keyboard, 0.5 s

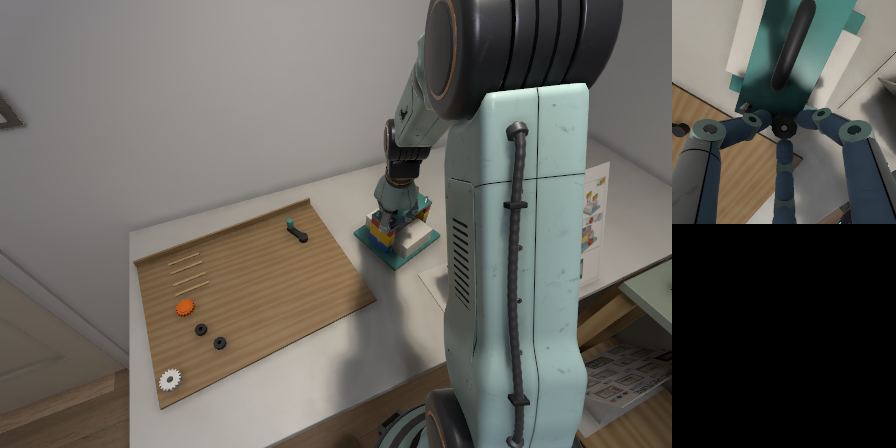R 133 585 540, 3 99 13, 52 10 -85, 29, tips 0 -23 147, 20 12 147, -19 12 146. Base. Head -39 48. Camera 721, 0 74 67, 100 0 0

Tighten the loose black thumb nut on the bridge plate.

> r4 k1 q60 l8 x1
